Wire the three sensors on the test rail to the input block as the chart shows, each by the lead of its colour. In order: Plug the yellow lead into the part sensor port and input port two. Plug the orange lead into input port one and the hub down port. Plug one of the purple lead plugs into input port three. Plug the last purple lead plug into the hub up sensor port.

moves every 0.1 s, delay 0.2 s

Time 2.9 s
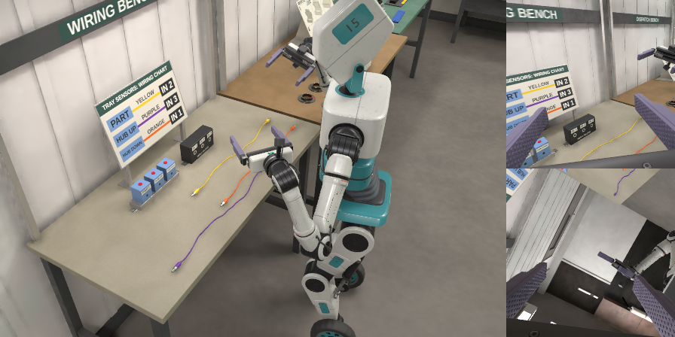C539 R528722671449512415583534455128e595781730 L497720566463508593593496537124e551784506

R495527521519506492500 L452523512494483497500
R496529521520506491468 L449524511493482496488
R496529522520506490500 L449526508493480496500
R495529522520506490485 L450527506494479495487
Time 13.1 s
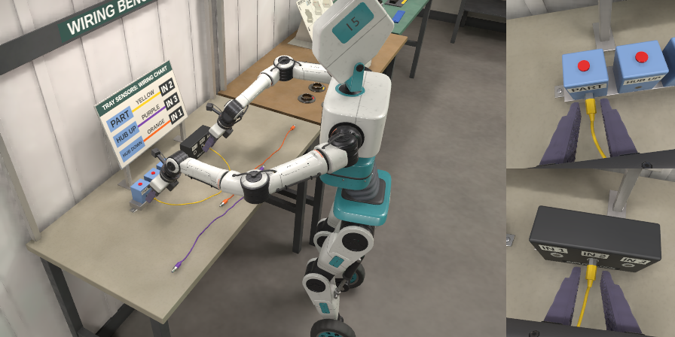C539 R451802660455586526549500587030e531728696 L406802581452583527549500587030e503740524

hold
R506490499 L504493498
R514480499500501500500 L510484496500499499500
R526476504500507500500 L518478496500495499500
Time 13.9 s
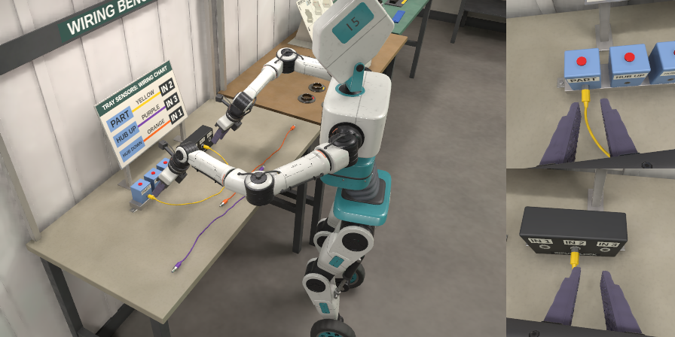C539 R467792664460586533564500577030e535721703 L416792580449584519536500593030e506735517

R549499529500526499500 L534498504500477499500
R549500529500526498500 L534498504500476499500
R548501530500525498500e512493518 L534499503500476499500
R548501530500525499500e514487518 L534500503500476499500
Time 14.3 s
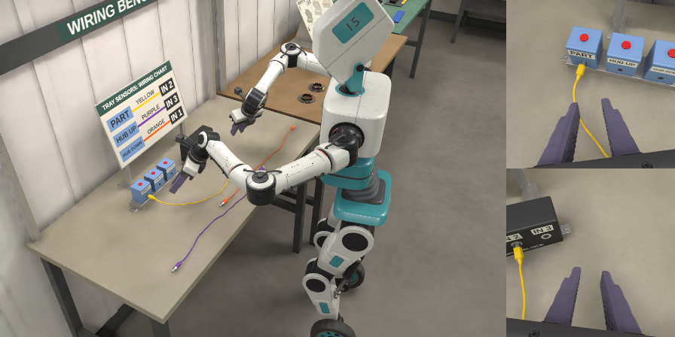C539 R487791676475586544587501549033e539720712 L431791582446584502503500600033e506734517

R548500529500525499500e516482518 L535501502500476499500
R549501529500525499500e518480518 L535502502500476498500
R549502530500526499500e520483519 L535503502500476498500
R548504529500526499500e522492522 L536504503500476498500
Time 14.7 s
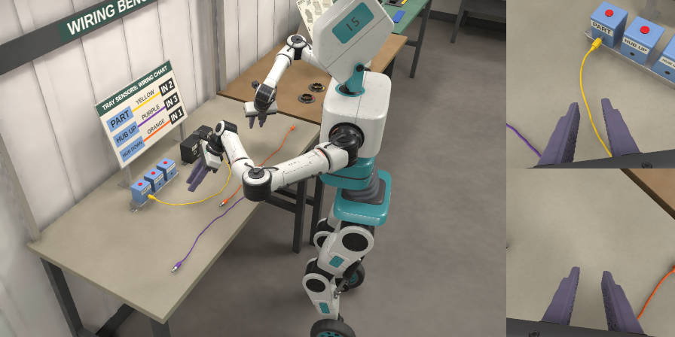C539 R508791689492587549599501515033e546713720 L446791583449585483468499595033e503734523

R547505529499525499500 L536506503500476498500e491499522
R547508528499525499500 L535509502500476499500e491493524
R546510527500524499500 L534511502500476499500e492491522
R542513525500522499500 L531514502500478499500e493492522
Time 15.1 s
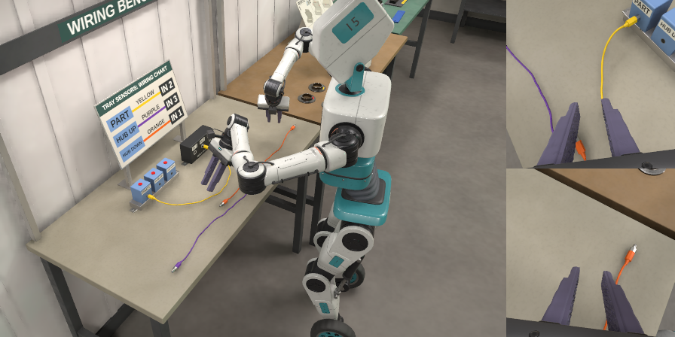C539 R528793702510587548597501477033e557712731 L461793584459585467437499577033e499734532

R535515521500519499500 L525515502500481499500e495495517
R526516515500512499500 L518515501500487499500e497496511
R516513508500506499500 L512512500501494499500e498493507
R507508503 L506507500
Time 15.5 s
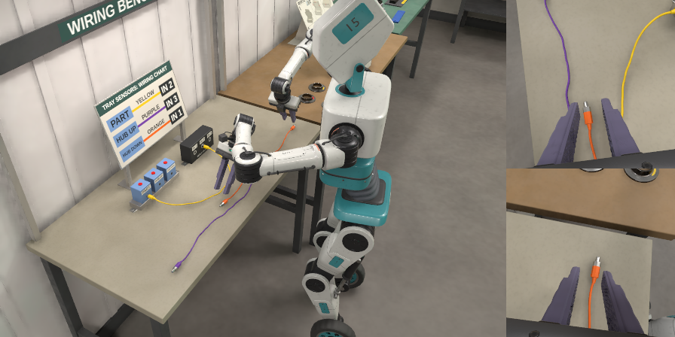C539 R544799711523587543588500452033e569716740 L472799585470585458418500557033e497731539

R502502501
hold
hold
R499510500 L501511500e499499503
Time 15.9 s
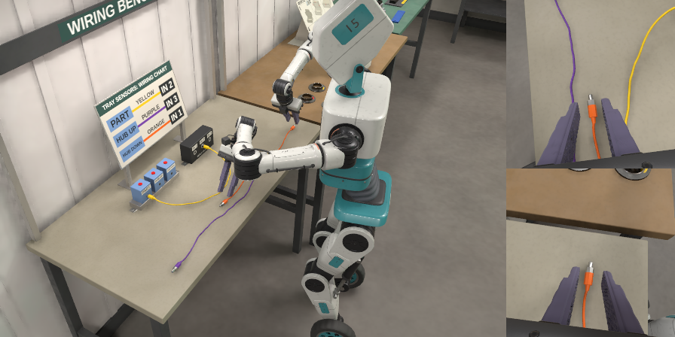C539 R546801712525587542587500450033e570718741 L474801585471586458417500556033e497730539

R499520500 L501521500e498499505
R499522500 L500522500500501500500e498502505
R500518500 L499518500
R500513500500500501500 L500513500
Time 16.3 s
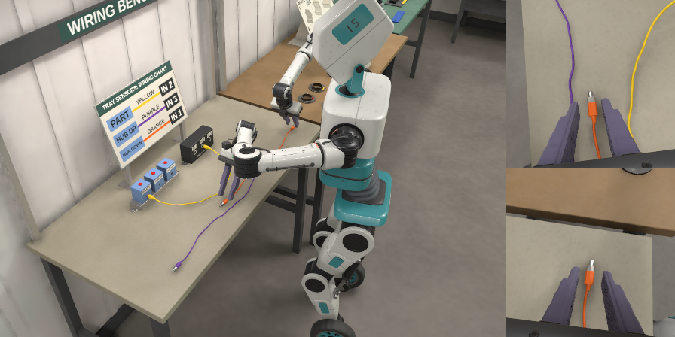C539 R545808712525587543587499450033e568721740 L474808585471586457418500557033e496730541

R500508500 L500508500500500500500
R500504500 L500504501
hold
hold
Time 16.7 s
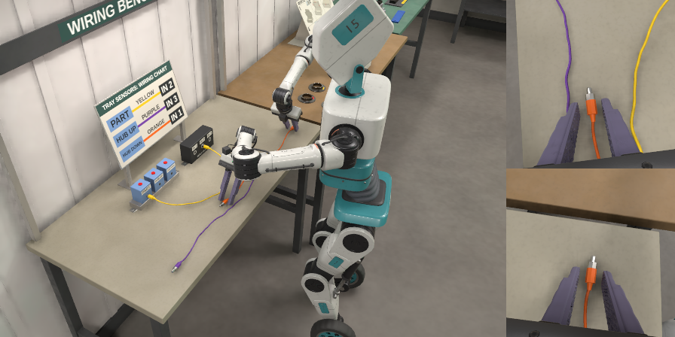C539 R545812712524587543587500450033e567723740 L474811585471586457418500557033e496732541

R500502500500500500467 L500502501500500500467
hold
hold
hold
hold
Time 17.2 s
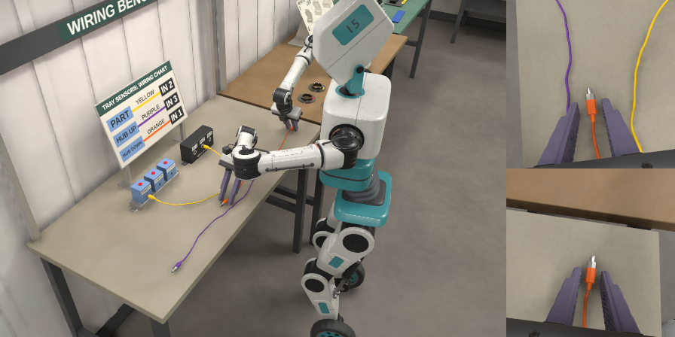C539 R545812711524587543587500450013e567723740 L474811585470586458418500557014e496732542

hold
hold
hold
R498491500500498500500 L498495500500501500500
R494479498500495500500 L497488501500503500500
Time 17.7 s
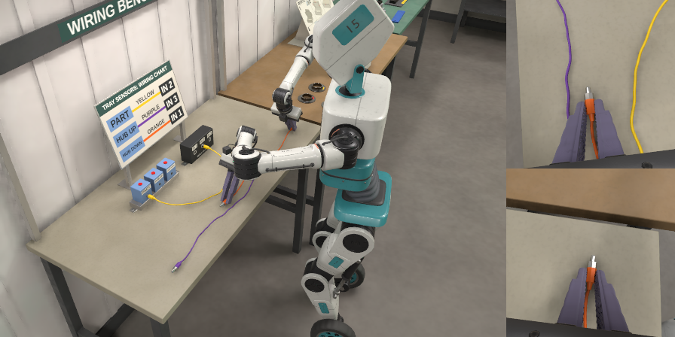C539 R545812711524587543587500450013e567723740 L474811585471586457418500557013e496732542

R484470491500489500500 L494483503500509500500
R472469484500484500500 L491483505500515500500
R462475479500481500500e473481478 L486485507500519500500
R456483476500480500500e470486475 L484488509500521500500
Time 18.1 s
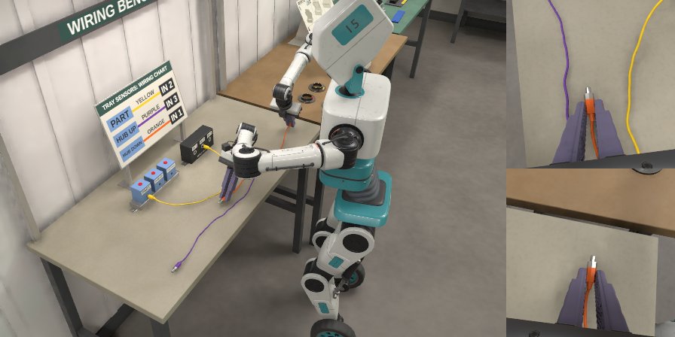C539 R540802709519587545592500461014e564717737 L472806586467586460424500565014e497728539

R452490474500479500500e470492474 L483491509500521500500
R452495473500478500500 L482494510500521500500
R452496472500478501500 L481495511500521500500
R453497471500478501500 L481497511500521500500
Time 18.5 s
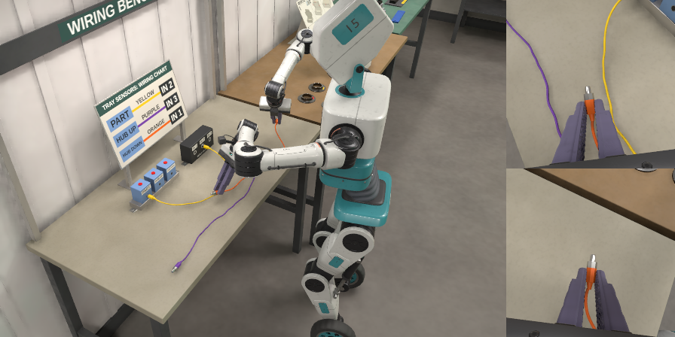C539 R521795698505587549600500491014e551713726 L465802590456586472447501585013e498725535

R454497469500479501500 L481498511501522500500
R455498467499479501500 L481499510501522500500
R456498465499478501500 L480499511501521501500
R457499464500478501500 L481500511500521501500
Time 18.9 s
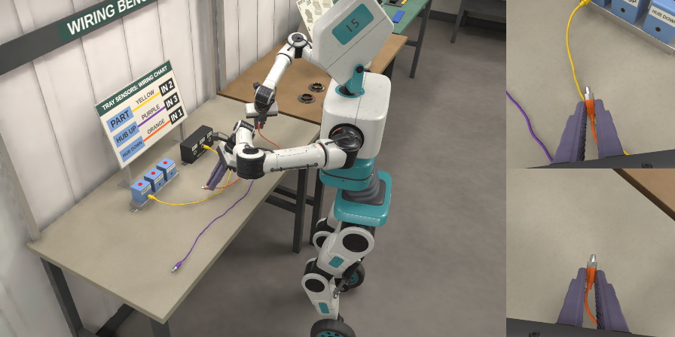C539 R501794685489587548597500523014e542713714 L457800594450586488477500597013e500724529

R458499463500478501500 L481500511500521500500e504497491
R459500461499478500500 L481500511500521500500
R460500460499478501500 L481500511500521500500
R461501460500478501500 L482501510501521500500
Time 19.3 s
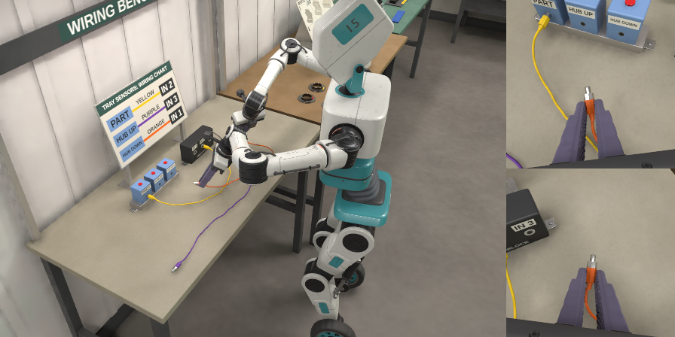C539 R482793669474587542585499553014e535714701 L448800599449586504509500600013e502723526

R460503461500478501500 L481501511501521500500
R461506462499479501500 L481501511500520501500
R465514470499482501500 L481503512500515501500
R471520481499486501500 L481505512500508500500
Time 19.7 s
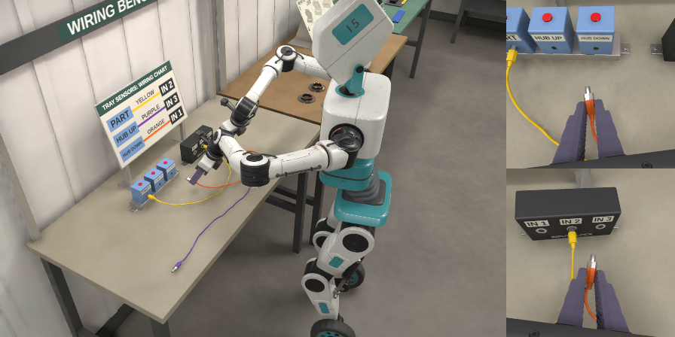C539 R465794651462587532563499577014e531718689 L440801604453586520539500592013e502725524

R478518493499492501500 L484504510500503500500
R483512503500497501500 L489502507
R491506504
L499499501
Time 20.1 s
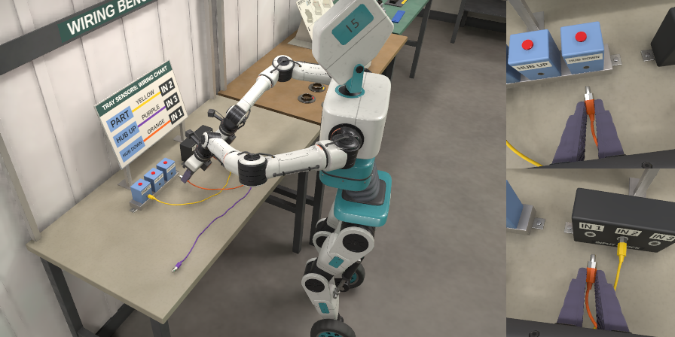C539 R454801644457587524549500587014e529724684 L433802608455586525549500587013e500727529

R500500501
L500500500
hold
hold
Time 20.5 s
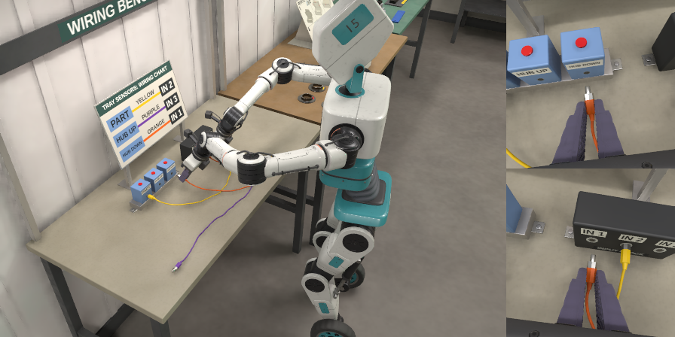C539 R452802645457587524549500587014e529724684 L432802609455586525549500587013e500727529

hold
L500500499
hold
hold
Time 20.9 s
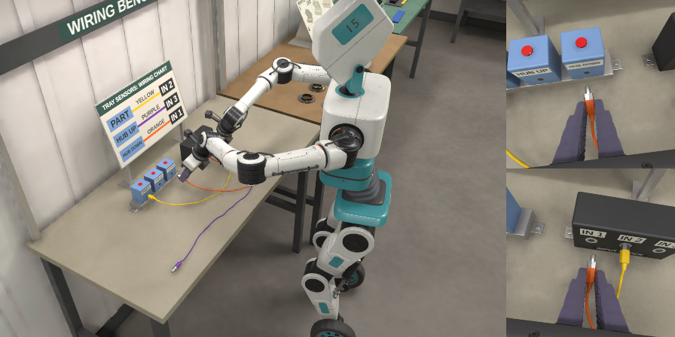C539 R452802645457587524549500587014e529724684 L432802609455586525549500587013e500727529

hold
R497500500498500497500 L498500501498500496500
R495500500496500494500 L495499503495500492500
R494500501495500492500 L494499504494500489500
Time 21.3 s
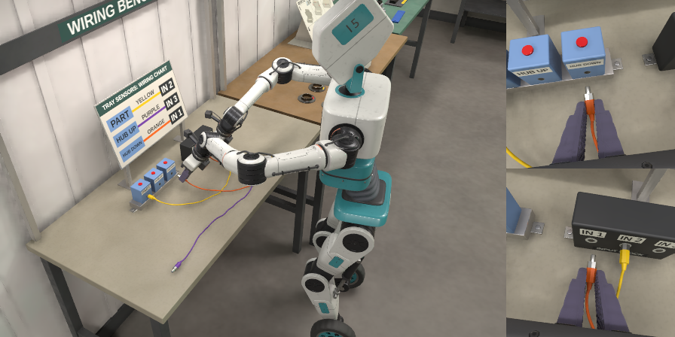C539 R452802645458588524549500587014e529725684 L432802609457587524549500587013e500727530

R493499501495500492500 L494499504494500489500
R494499500496500494500 L495498504495500491500
R496500499498500496500 L497499503496500494500
hold
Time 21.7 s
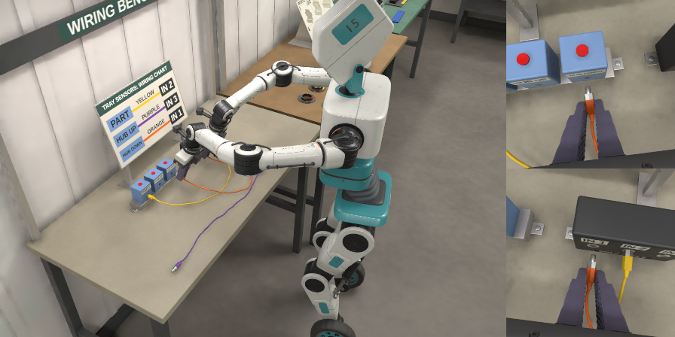C539 R449802646469593517549501587014e528727680 L429802610471594517549500587013e496726542

R499499500
hold
hold
hold
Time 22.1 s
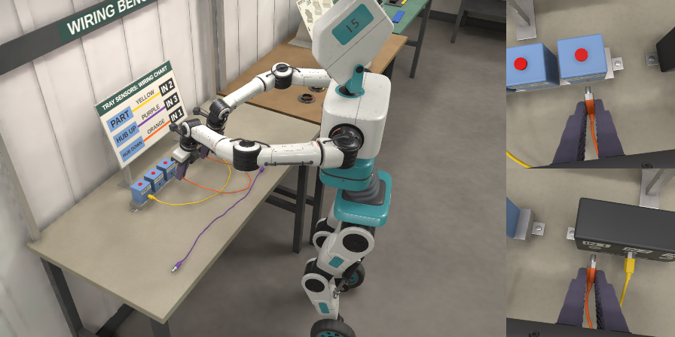C539 R449802646470594517549500587014e528727679 L429802611473595515549500587013e496726544

hold
L500499500
R500499500
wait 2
L500500501
hold
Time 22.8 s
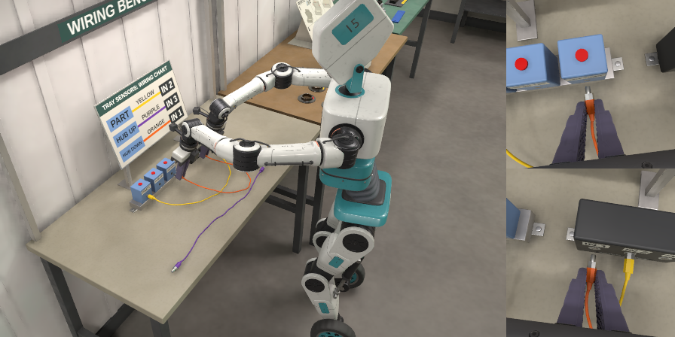C539 R449802646470594517549500587014e528727679 L429802611473595515549500587013e496726544

R498500501 L499500501
R496501503 L497500502
R495501503 L496500503
R494501503 L495500503
R493500504 L493500504
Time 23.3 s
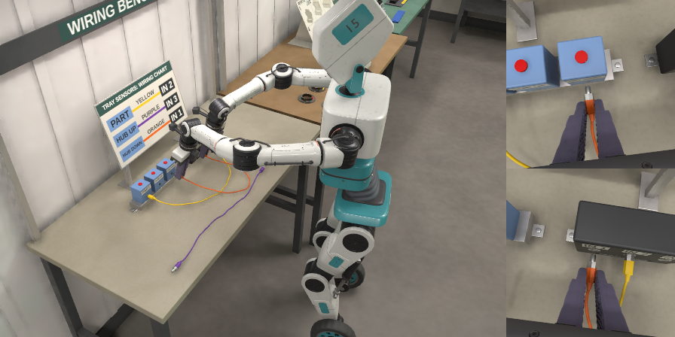C539 R448802646470594517549500587014e528728678 L428802612473595515549500587013e496726546

R491499505 L491499505
R489498506 L490498506500501500500
R486498507500500501500 L487498508
R486498509 L487498509
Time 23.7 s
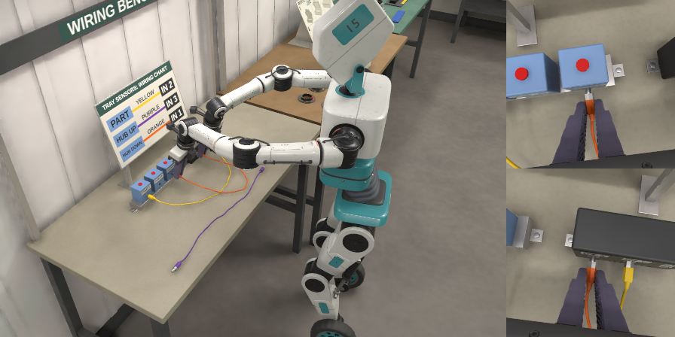C539 R445802648472595516549500587014e528729675 L426801613474596514549500587013e495727551

L488499508
R493499505 L494499505
R499500501 L500500501
R502501500 L503500500
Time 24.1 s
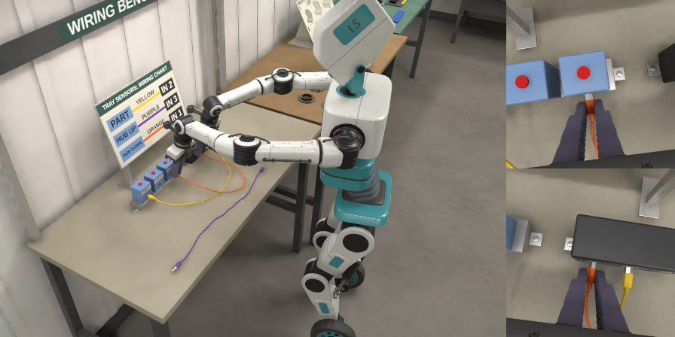C539 R444802648472595516549500587014e528730673 L424801613475596514549500587013e495728553

R502500500 L503500500e500495494
R502500500 L503500500
hold
hold
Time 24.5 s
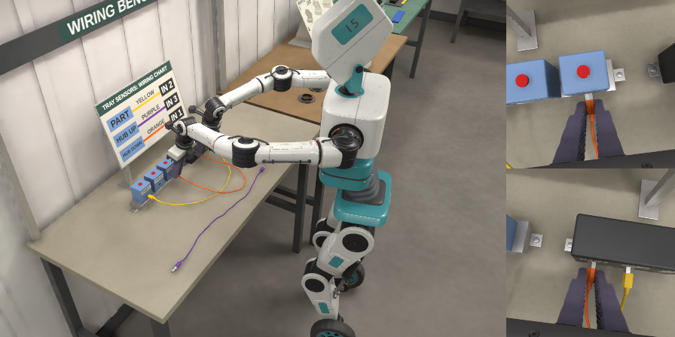C539 R444802648470594516549501587014e528729676 L424802613473595515549500587013e495726550

L501499500500500500500
hold
hold
hold
L501499500
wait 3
R502500499500500499517 L501499500500500500517
hold
hold
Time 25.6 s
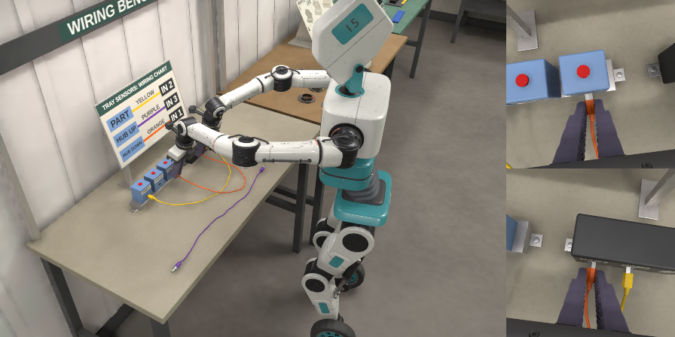C539 R444802648470594516549501587014e528729676 L424802613473595515549500587013e495726550

hold
hold
hold
hold
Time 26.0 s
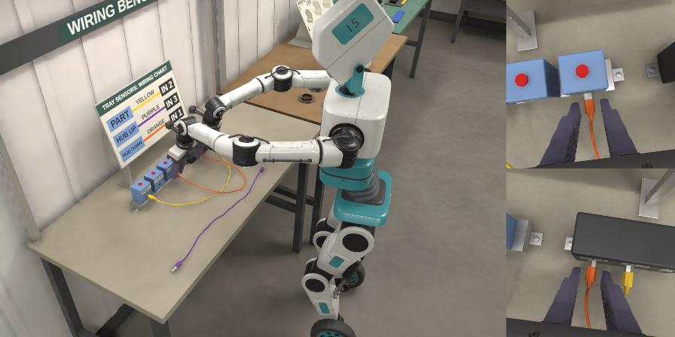C539 R445802648471594516549500587031e528729676 L425801613473595515549500587030e495726550

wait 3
R501500500 L500501499
R501500499 L501501499500500499500
hold
hold
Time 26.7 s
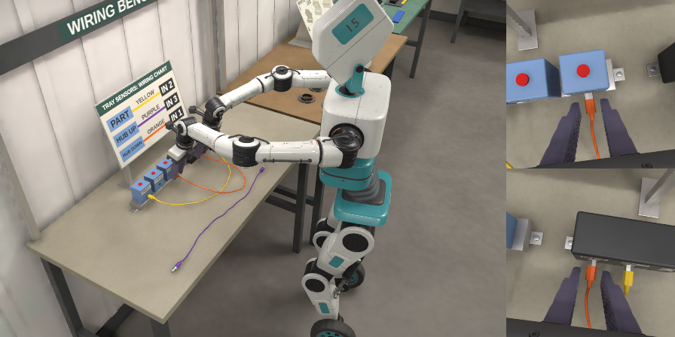C539 R445802648471594516549500587031e528729676 L425802613473595515549500587030e495726550

R501499500 L501498500
R506490499 L506489499500501500500
R513480500 L514480499500502500500
R526476506501500501500 L526477504501509501500
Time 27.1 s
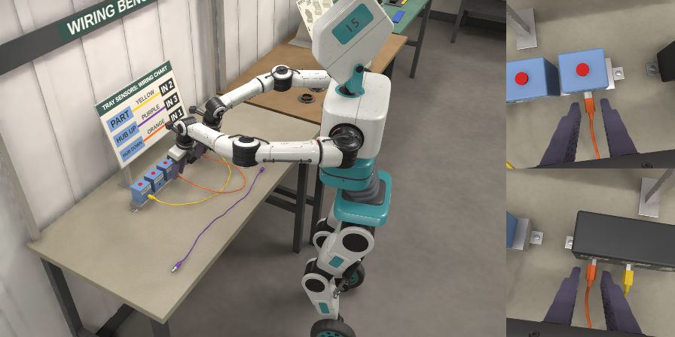C539 R446800648471594516549500587031e528727678 L426800613474595515549500587030e495725549

R537478514501500502500 L537479511501517502503
R541484527501500502500 L546486516502524503500
R541489539502500502503 L551493518503528503500
R539491545502501502500 L554497516504529502500
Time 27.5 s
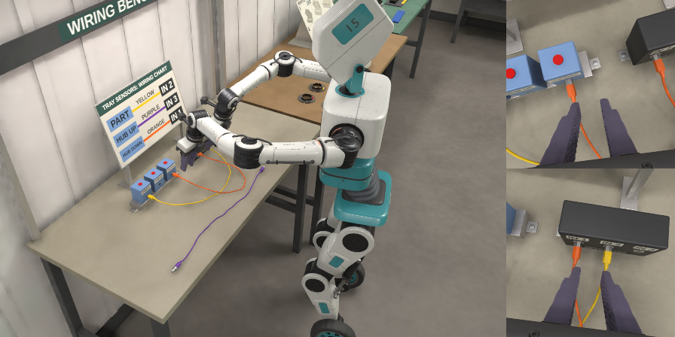C539 R462791656467593518549501587031e532718696 L444791618475594525572501570033e498720538

R537490546502501502500 L556499515504530501500
R536490548502500502500 L556501514504530501500
R535491549502500502500 L556501514504530501500e505504486
R535491549502500502500 L557502514504530500500e504504489
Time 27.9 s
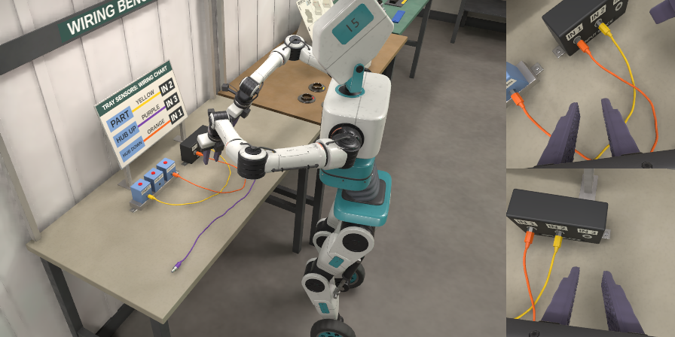C539 R476787673463591520549501587034e546712719 L464791623484591537593501538033e501722528

R534490549502500502500 L557503513505530499500
R534491549502501502500 L556507512505530499500
R533491549502501502500 L555510512504530499500
R531491546502500502500 L550514512504527498500
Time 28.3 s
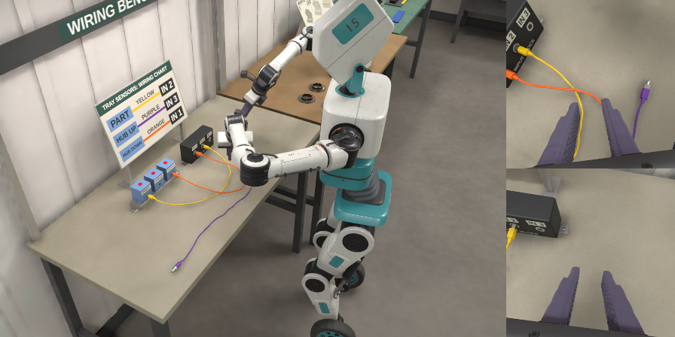C539 R491782694459588522549501587034e566712737 L489792629502589546600501494033e502725524

R528492541502500501500 L543517510504523498500
R521494532 L531517507503516498500
R514496522501501500500 L519515504501508499500
R507498511 L509510502
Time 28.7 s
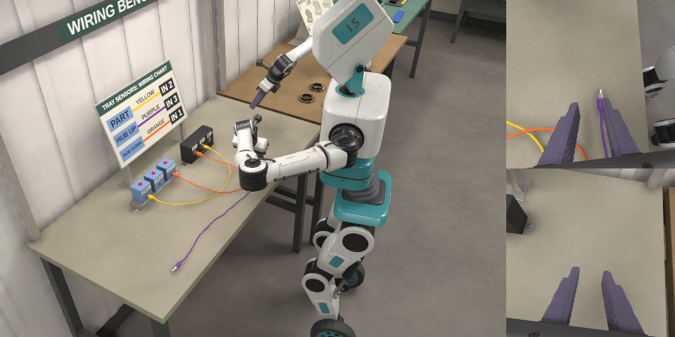C539 R503779712456587524549501587034e587715747 L507799633520586547592500461033e501732527

R502499504
L500500500
hold
L500501500
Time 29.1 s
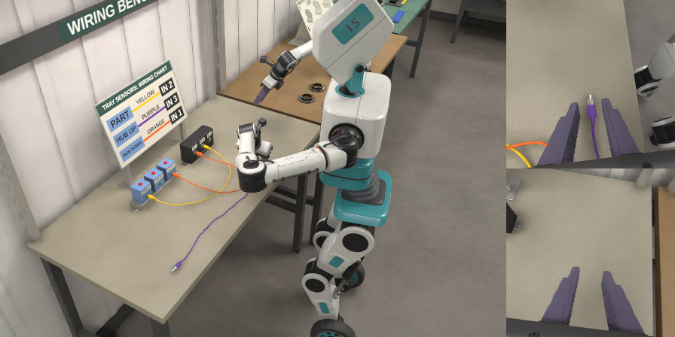C539 R504778715456587524549500587034e590716748 L510801634521586547591500459033e500733528

L499509500e500502500
L499519500e499504503
Re500497499 L500521500e499508502
L500518500e500508501
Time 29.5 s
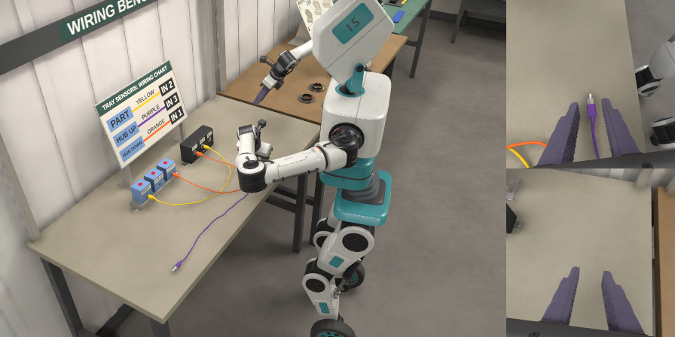C539 R504778715456587525549500587034e590716748 L509805634521586547591500459033e500734529

L500513499
L500509499
L500505500
hold
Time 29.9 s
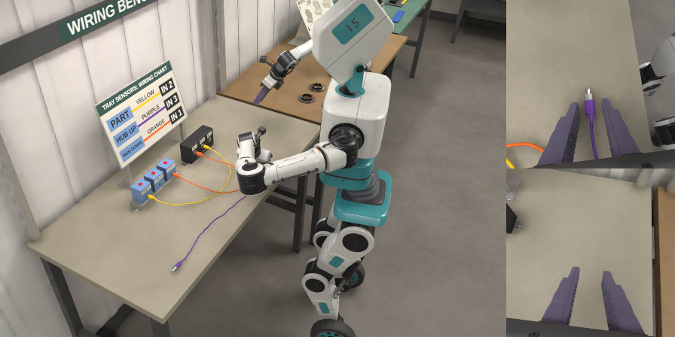C539 R504778715456587525549500587034e590715747 L509811634521586547591500459033e500737529

L500501500500500500467
hold
hold
hold
hold
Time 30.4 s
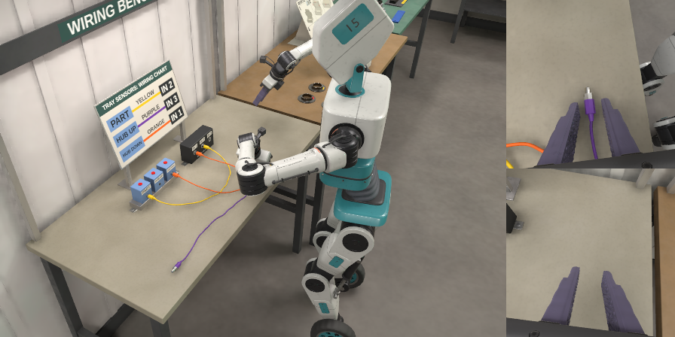C539 R504778715456587525549500587034e590715747 L509811634521586547591500459019e500737529

hold
hold
hold
L497492503500496500500
